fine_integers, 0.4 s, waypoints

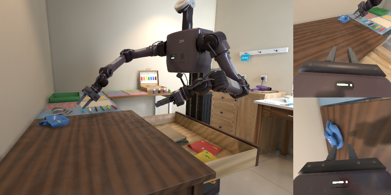R 703 -290 219, 69 -4 -72, -72 5 -69, 35. L 458 201 286, 58 -69 -43, -77 -64 0, 36. Base. Camera 954 801 451, -57 -81 -17, -82 58 0
70297,-29027,21880,-17264,18351,-7298,3506,45847,20110,28580,21087,-9827,13389,3617,0,0,0

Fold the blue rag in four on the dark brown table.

76013,-28844,17775,-17158,18457,-7483,3206,45809,20145,28586,21079,-9830,13395,3617,-11,24,-2
